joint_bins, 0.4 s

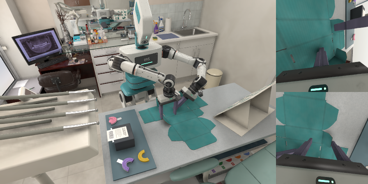R joints 113 10 -122 69 124 -73 54, 546 -60 63, 1 5 -100, -12 -99 -5, 86. L joints 72 41 -76 90 -68 67 -150, 477 52 17, -10 -67 -73, -12 -72 68, 0. Torso joints 300. Base. Camera 1100 -512 742, -75 33 -58, 43 90 -4

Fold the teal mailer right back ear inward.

122 101 137 96 131 115 130 170 128 128 128 128 128 128 128 1 128 128 128 128
